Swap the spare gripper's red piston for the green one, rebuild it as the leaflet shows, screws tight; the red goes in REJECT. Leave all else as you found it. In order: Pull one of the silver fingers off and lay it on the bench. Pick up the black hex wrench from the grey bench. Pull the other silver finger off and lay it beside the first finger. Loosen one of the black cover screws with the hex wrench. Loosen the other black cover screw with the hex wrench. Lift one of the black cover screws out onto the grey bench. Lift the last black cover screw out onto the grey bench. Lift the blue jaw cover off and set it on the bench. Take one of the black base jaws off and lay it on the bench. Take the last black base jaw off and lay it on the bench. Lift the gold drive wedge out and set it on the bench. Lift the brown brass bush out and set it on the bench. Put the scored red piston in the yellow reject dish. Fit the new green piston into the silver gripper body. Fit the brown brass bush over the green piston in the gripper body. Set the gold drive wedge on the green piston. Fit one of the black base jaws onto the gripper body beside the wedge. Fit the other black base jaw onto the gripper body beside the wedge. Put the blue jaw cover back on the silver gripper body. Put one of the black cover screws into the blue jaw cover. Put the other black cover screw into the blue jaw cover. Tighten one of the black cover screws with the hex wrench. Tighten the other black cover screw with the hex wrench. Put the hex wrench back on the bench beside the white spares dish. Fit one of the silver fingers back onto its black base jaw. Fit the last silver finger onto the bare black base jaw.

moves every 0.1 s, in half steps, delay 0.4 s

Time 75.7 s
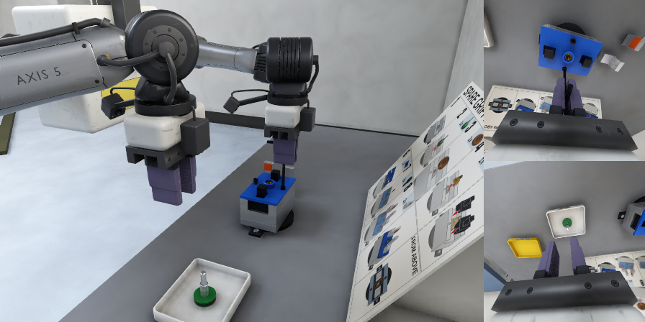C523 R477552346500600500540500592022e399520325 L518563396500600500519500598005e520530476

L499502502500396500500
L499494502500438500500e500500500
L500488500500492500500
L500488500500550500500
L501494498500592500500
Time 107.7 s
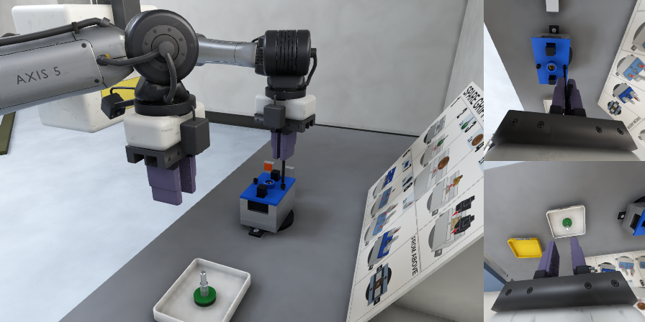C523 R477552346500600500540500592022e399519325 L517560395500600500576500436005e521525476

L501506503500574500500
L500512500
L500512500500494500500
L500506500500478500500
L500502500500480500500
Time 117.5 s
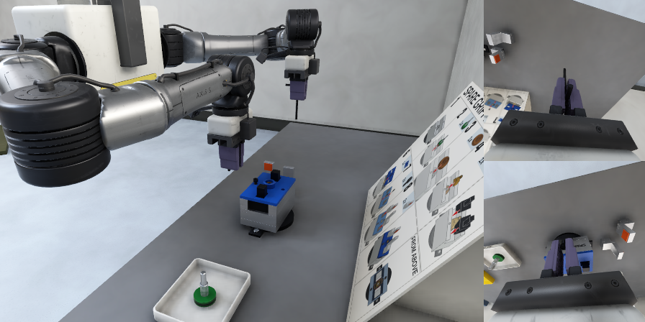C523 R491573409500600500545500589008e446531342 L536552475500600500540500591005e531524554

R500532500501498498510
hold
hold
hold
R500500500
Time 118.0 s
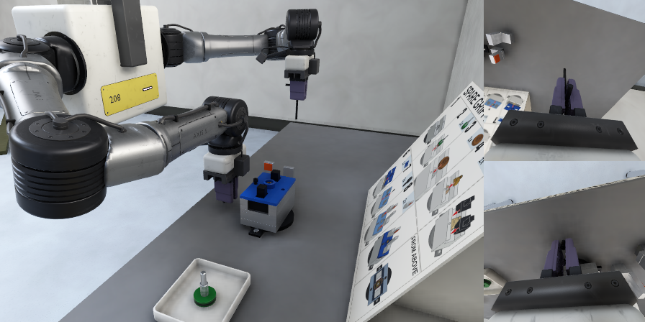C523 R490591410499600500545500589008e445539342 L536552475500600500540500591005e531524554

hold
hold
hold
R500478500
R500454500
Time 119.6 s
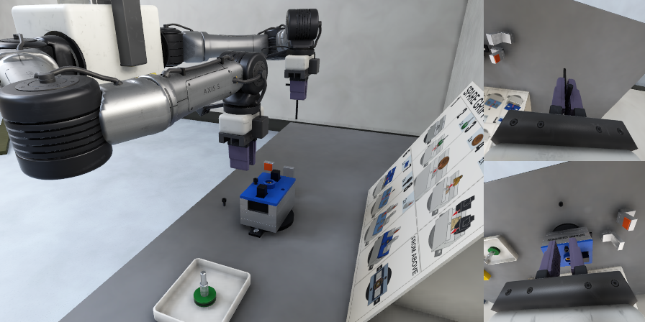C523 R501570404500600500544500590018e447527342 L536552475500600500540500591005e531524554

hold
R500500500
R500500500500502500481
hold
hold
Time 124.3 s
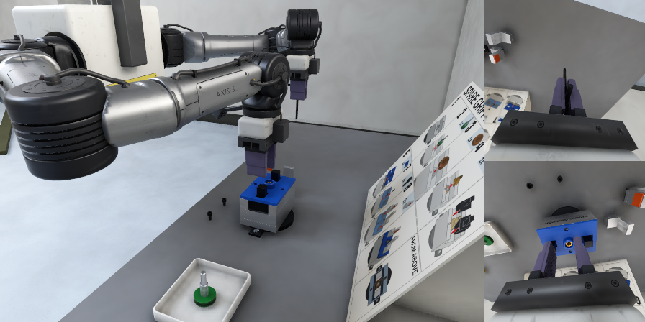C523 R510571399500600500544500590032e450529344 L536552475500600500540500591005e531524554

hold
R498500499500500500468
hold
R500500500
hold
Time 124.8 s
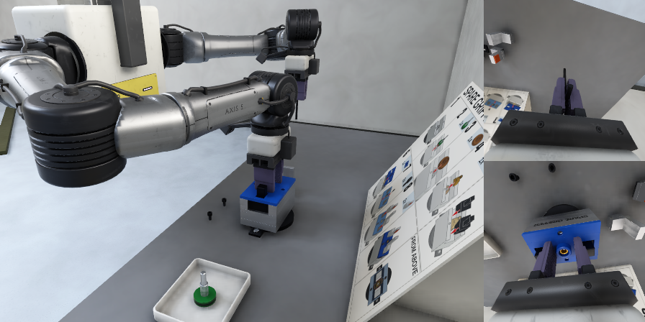C523 R511577399500600500544500590032e450530345 L536552475500600500540500591005e531524554

hold
hold
hold
hold
R500476500
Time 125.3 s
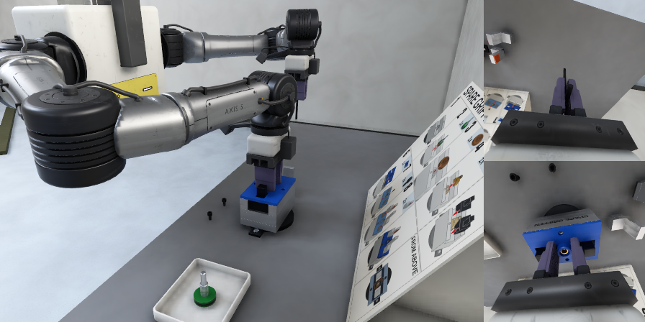C523 R511577399500600500544500590023e450530345 L536552475500600500540500591005e531524554

R502452497
R506436478
R509442457
R514462425
R520486403
R520498391
R522500392e475490483
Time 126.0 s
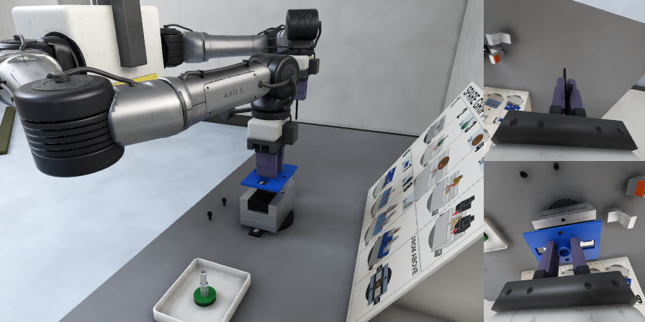C523 R512566395500600500544500590023e449525343 L536552475500600500540500591005e531524554

R521504394 Le500492500
R519510400
R516526421
R513546443
R506570466
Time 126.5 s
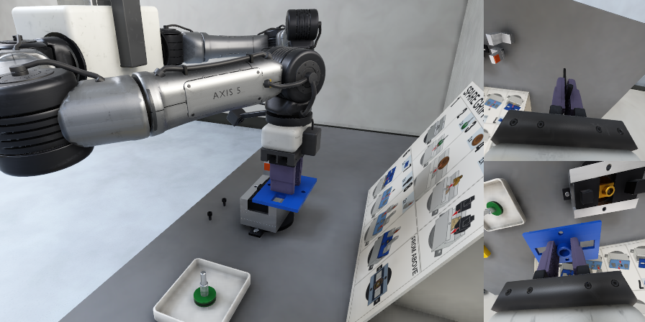C523 R517564371500600500544500590023e443524339 L536552475500600500540500591005e531524554

R503586483
R500598496
R500594500
R499568502
R500536500500500500510
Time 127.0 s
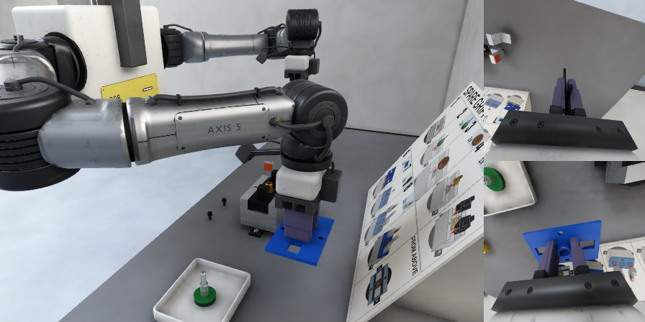C523 R520578354500600500544500590023e440530338 L536552475500600500540500591005e531523554

R501512498500500500509
hold
R500500500
hold
hold
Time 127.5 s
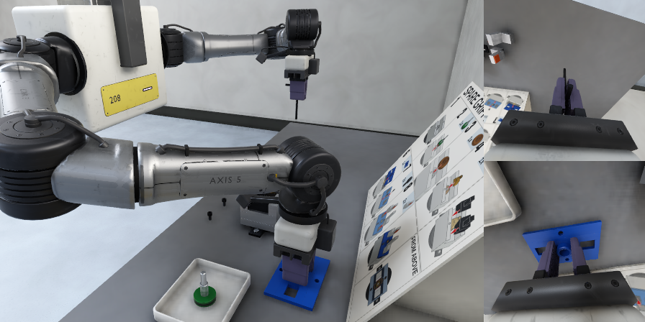C523 R520593354500600500544500590023e440537339 L536552475500600500540500591005e531523554

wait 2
R500476500
R502450501500500500493e500470496
R502422501
R500408504
R493412519
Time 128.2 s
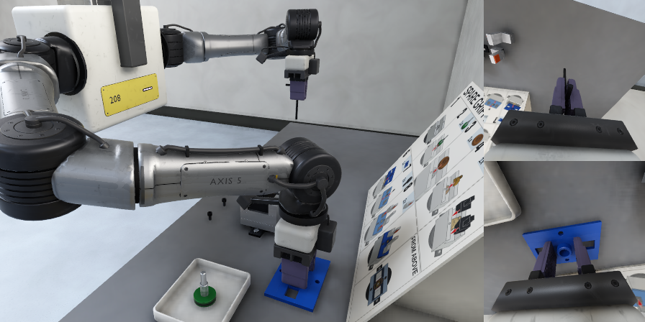C523 R520593354500600500544500590032e440537339 L536552475500600500540500591005e531523554

R486428536
R479454560
R472474579
R469490593e503494502
R466498601e510496506
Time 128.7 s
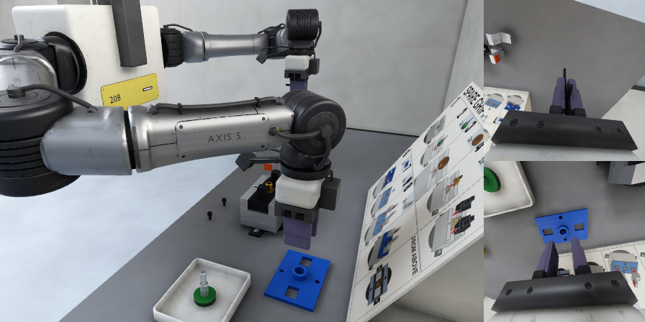C523 R519573357500600500544500590025e440527337 L536552475500600500540500591005e531523554

R466504601e517502510
R467512592e517506510
R476526565
R488542537
R496544514
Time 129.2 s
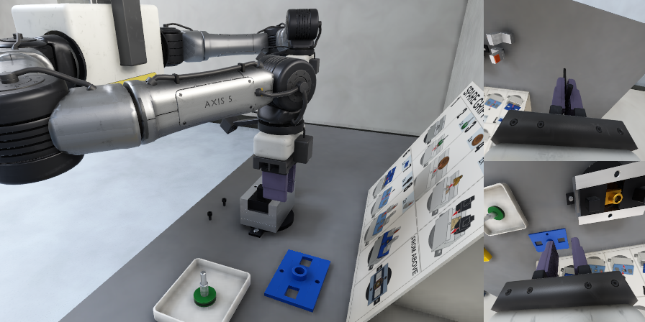C523 R512568379500600500544500590025e442526338 L536552475500600500540500591005e531523555

R498532503
R500516500
R501506498
hold
R500500500500502500475
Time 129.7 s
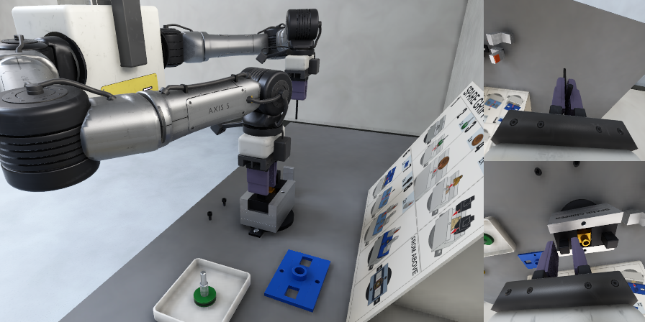C523 R507575391500600500544500590025e444529340 L536552475500600500540500591005e531523554

hold
hold
hold
hold
hold
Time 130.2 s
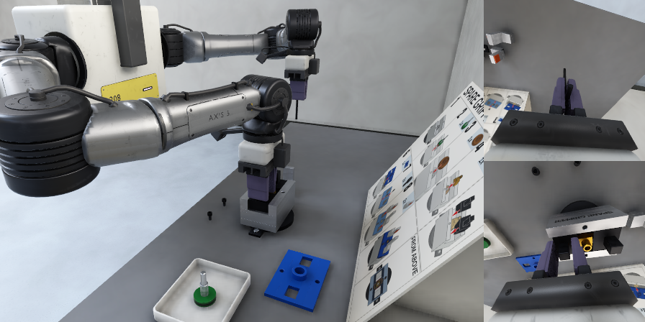C523 R507577391500600500545500589025e444530340 L536552475500600500540500591005e531523554

hold
hold
R500476500
R498450499
R489428491
R473428479
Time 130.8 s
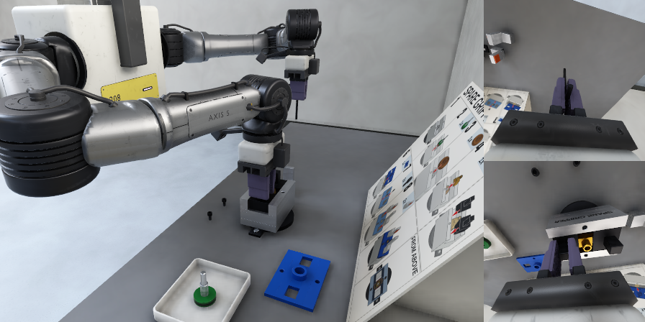C523 R507577391500600500545500589015e444530340 L536552475500600500540500591005e531523554

R445448463
R422482452
R418512450e410500459
R430532457
R454552471
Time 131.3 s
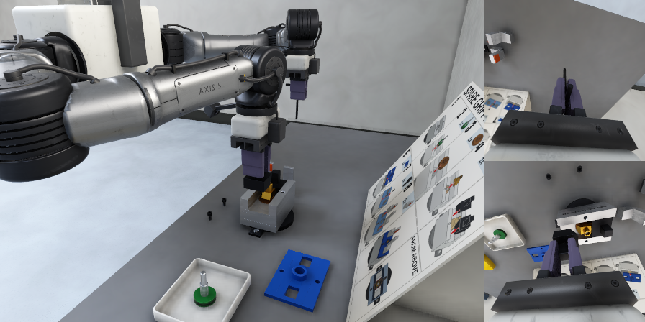C523 R502563387500600500545500589015e438524336 L536552475500600500540500591005e531523554

R473572482
R489590491
R497594498
R500568500
R500538500500498500510
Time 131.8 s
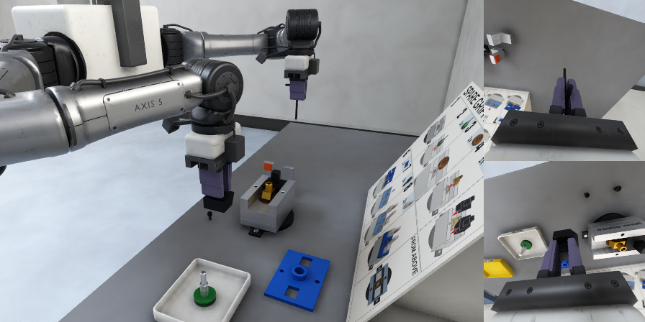C523 R487571378500600500545500589015e422526330 L536552475500600500540500591005e531523555

R501514498
hold
hold
hold
hold
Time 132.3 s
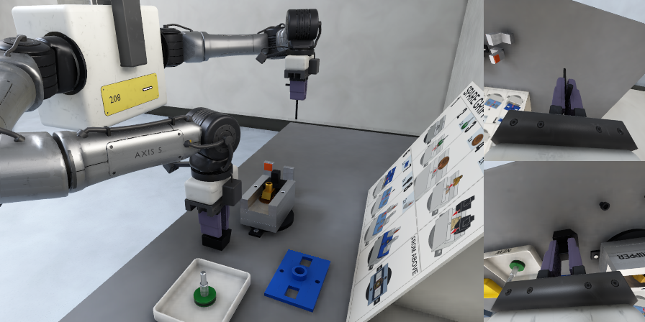C523 R486588377500600500544500590015e420535330 L536552475500600500540500591005e531523554

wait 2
R500478500
R501452503e502472497
R504428505
R511418509
R525428524
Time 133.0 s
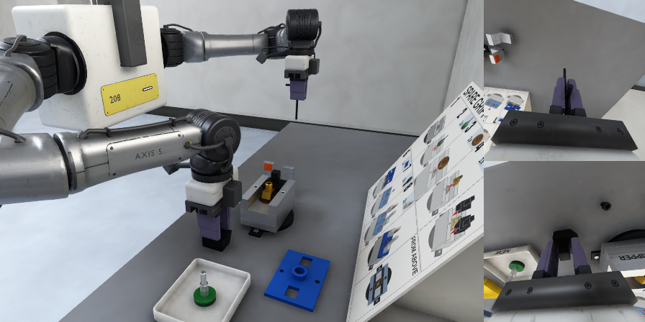C523 R486588377500600500544500590025e420535330 L536552475500600500540500591005e531523554

R539448539
R555472556
R567488567
R575498574
R575500574e590492553
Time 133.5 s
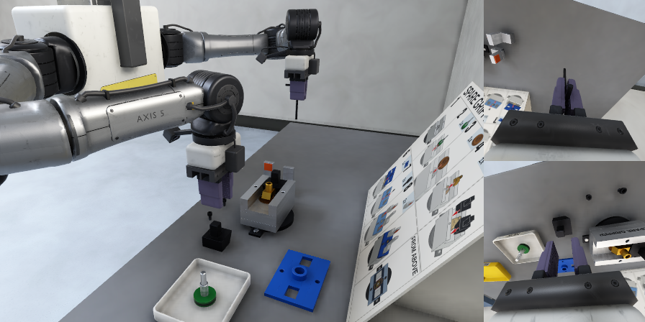C523 R488572380500600500544500590025e423528330 L536552475500600500540500591005e531523554

R571502572e583492556
R565508566
R546528548
R524544526
R508544507
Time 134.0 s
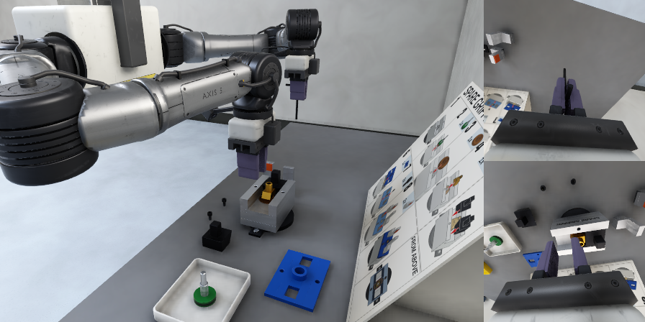C523 R507568398499600500544500590025e450526344 L536552475500600500540500591005e531523554

R502532501
R500516500
hold
hold
R499500497498502499474
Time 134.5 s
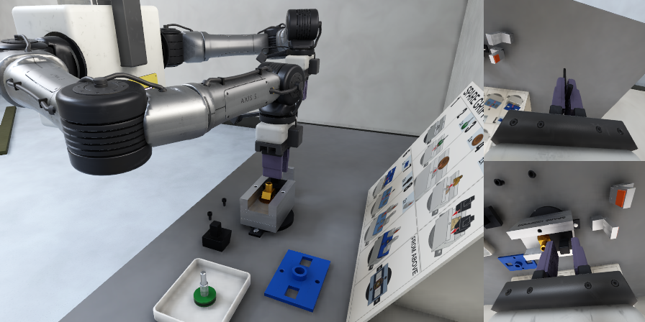C523 R515575407499600500544500590025e457530350 L536552475500600500540500591005e531523554

hold
R500500500500500500500
hold
hold
hold
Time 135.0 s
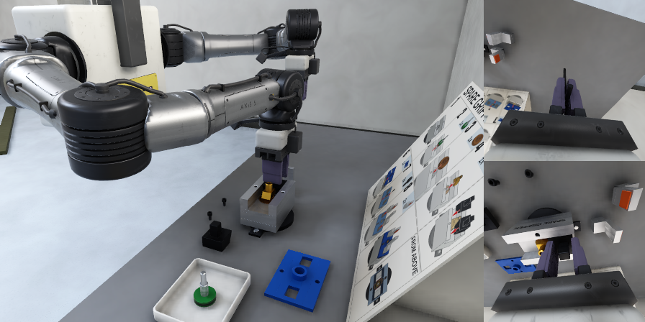C523 R515577407500600500544500590025e457531350 L536552475500600500540500591005e531523554

hold
hold
R500478500
R499454502
R487438513
R469442528
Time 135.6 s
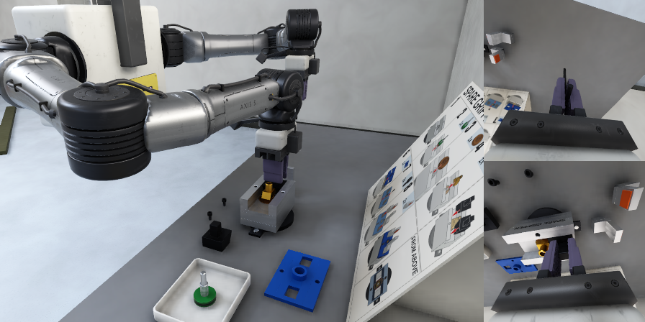C523 R515577407500600500544500590015e457531350 L536552475500600500540500591005e531523554

R448462548
R434488561
R433510563e508502507
R443526553
R460546537
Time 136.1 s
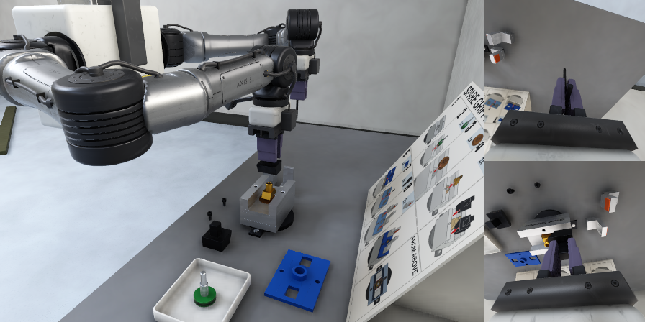C523 R509565412500600500544500590015e457525350 L536552475500600500540500591005e531523554

R475566522
R488582512
R495586504
R500564500
R501536498501500498510
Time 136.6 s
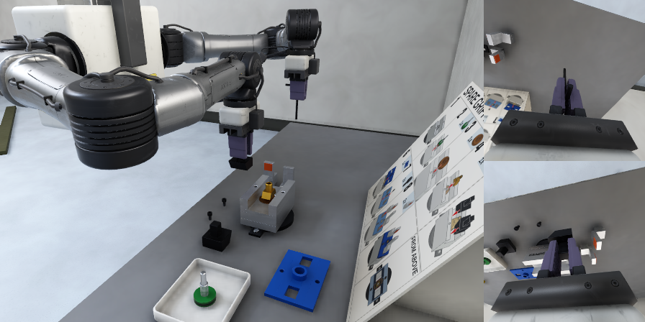C523 R497574424500600499544501590015e459530352 L536552475500600500540500591005e531523554

hold
R501502498
hold
hold
hold
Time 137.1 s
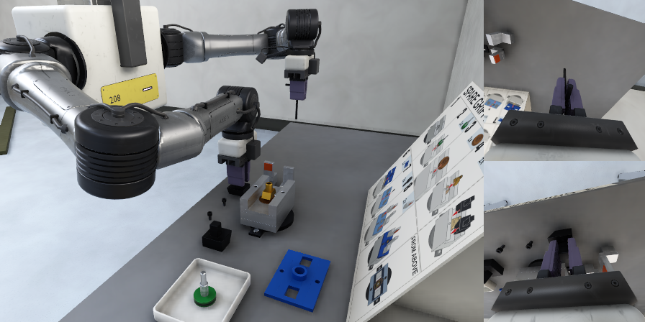C523 R496588425500600500544500590019e458539353 L536552475500600500540500591005e531523554

R500480500
R500458500
R503436495e503458495
R508428486
R517436471
R526456455
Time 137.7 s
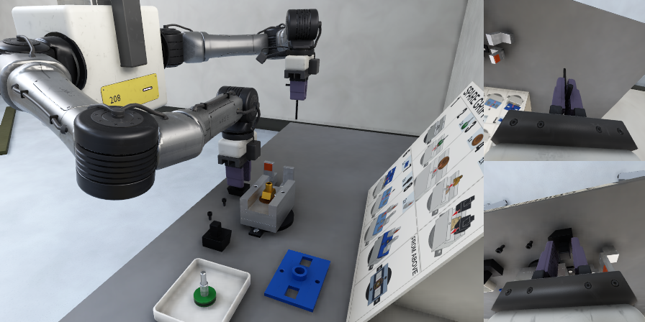C523 R496586425500600500544500590025e458537352 L536552475500600500540500591005e531523554

R538478436
R545492424
R547500421
R544506426
R532522445
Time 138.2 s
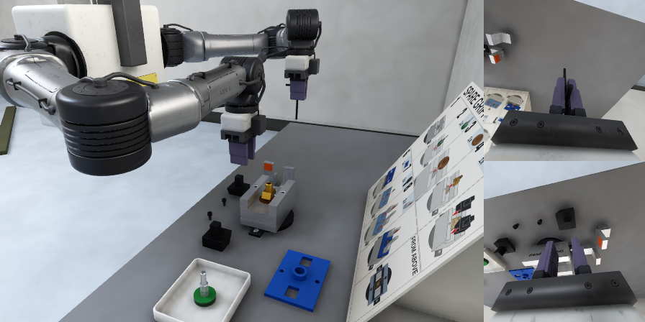C523 R500571418500600500544500590025e455528348 L536552475500600500540500591005e531523555

R519536467
R508536486
R503528495
R500514500
hold
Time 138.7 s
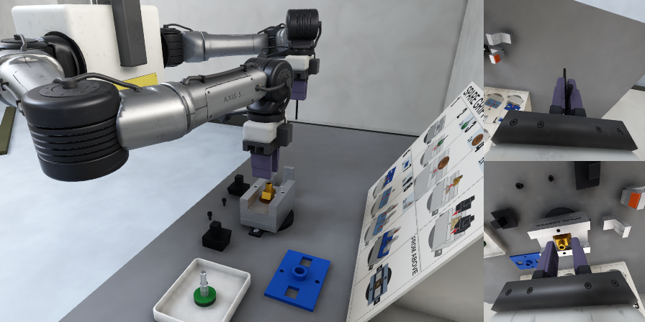C523 R511573400500600500544500590025e450530345 L536552475500600500540500591005e531523555

hold
R500500500500500500474
hold
hold
hold
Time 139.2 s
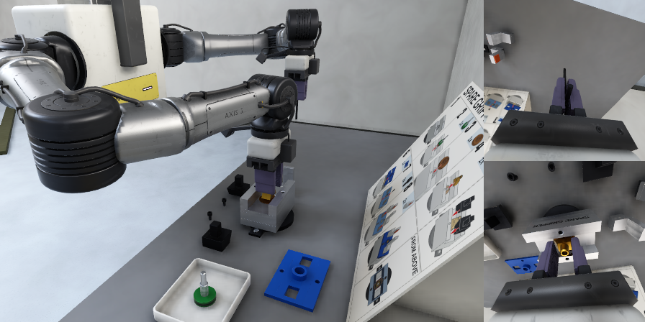C523 R511578399500600500544500590025e450532345 L536552475500600500540500591005e531523554

hold
hold
hold
hold
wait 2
R500476500e501480498
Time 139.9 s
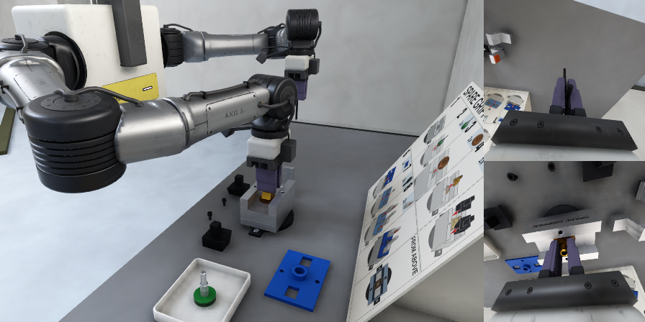C523 R511578399500600500544500590013e450532345 L536552475500600500540500591005e531523554

R499452497
R488440477
R476450451
R461468424
R453490407
R453510410
R461526421499500502500
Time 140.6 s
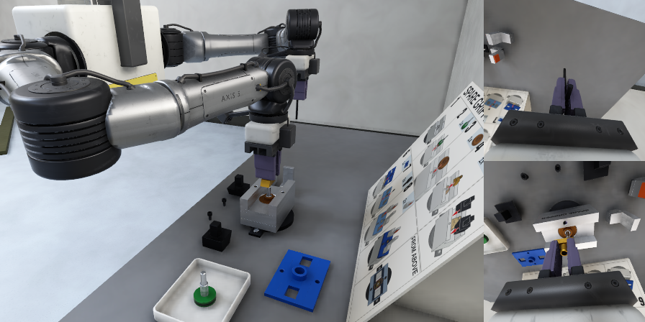C523 R510569396501600500544500590013e449527343 L536552475500600500540500591005e531523554

R472548444e451516481
R482570464e468520488
R491590483
R497596494
R499570502
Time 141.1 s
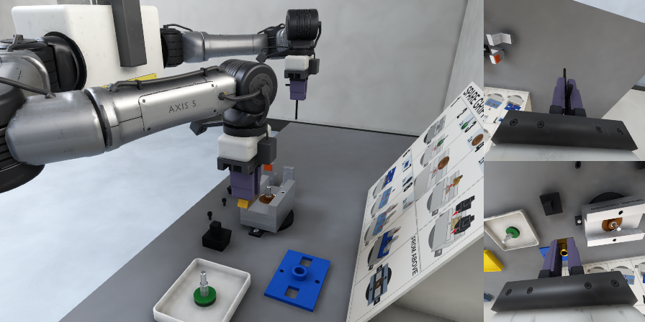C523 R499572374500600500544500590013e428528332 L536552475500600500540500591005e531523555

R501542503500500500512
hold
R501504498
hold
hold
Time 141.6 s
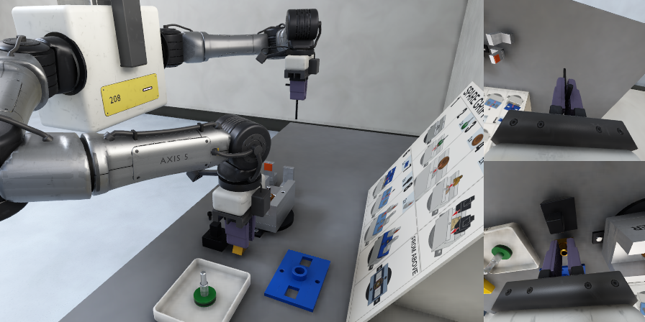C523 R497590372500600500544500590013e426535332 L536552475500600500540500591005e531523554

hold
hold
hold
R500476500
R502450501500500500505
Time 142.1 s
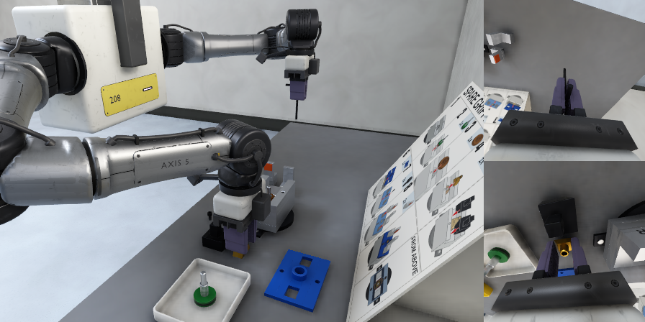C523 R497591371500600500544500590025e427536332 L536552475500600500540500591005e531523554

R505428508
R509422517
R519434539
R528456558500500500500e552478522
R539478579e568484531
R547492590
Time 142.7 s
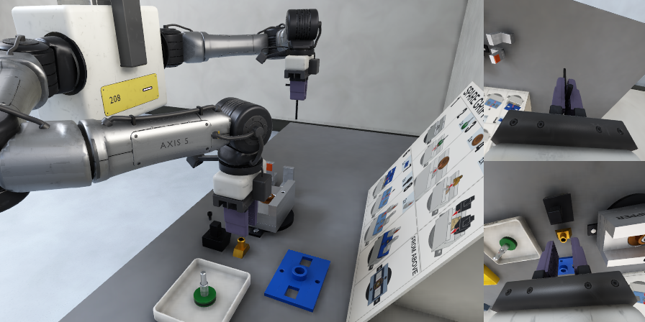C523 R498578373500600500544500590025e428531332 L536552475500600500540500591005e531523554

R545508589
R539516576
R524540549
R510554522
R500550504
